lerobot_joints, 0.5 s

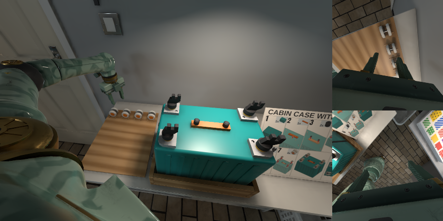R joints 116 -23 67 96 -2 159 28, 415 -390 501, 0 0 -100, 0 -100 0, 110. L joints 70 80 -77 74 116 -89 -71, 420 604 150, 0 -1 -100, 100 -1 0, 50. Torso joints 307. Base. Head 38 45. Camera 142 50 625, 56 43 -71, 61 -79 0
{"right_j1.pos": 116.5, "right_j2.pos": -22.9, "right_j3.pos": 67.1, "right_j4.pos": 96.0, "right_j5.pos": -1.7, "right_j6.pos": 159.0, "right_j7.pos": 28.5, "right_grip.pos": 100, "left_j1.pos": 70.5, "left_j2.pos": 80.1, "left_j3.pos": -76.9, "left_j4.pos": 73.9, "left_j5.pos": 116.1, "left_j6.pos": -89.2, "left_j7.pos": -71.1, "left_grip.pos": 46, "t1.pos": 307.4, "forward.pos": 0.0, "left.pos": 0.0, "turn_left.pos": 0.0, "pan.pos": 37.9, "tilt.pos": 45.0}

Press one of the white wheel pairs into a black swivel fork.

{"right_j1.pos": 116.4, "right_j2.pos": -22.9, "right_j3.pos": 67.0, "right_j4.pos": 96.0, "right_j5.pos": -1.7, "right_j6.pos": 159.0, "right_j7.pos": 28.5, "right_grip.pos": 100, "left_j1.pos": 65.5, "left_j2.pos": 77.1, "left_j3.pos": -77.9, "left_j4.pos": 59.3, "left_j5.pos": 118.0, "left_j6.pos": -82.0, "left_j7.pos": -64.6, "left_grip.pos": 46, "t1.pos": 307.4, "forward.pos": 0.0, "left.pos": 0.1, "turn_left.pos": 0.0, "pan.pos": 37.9, "tilt.pos": 45.0}
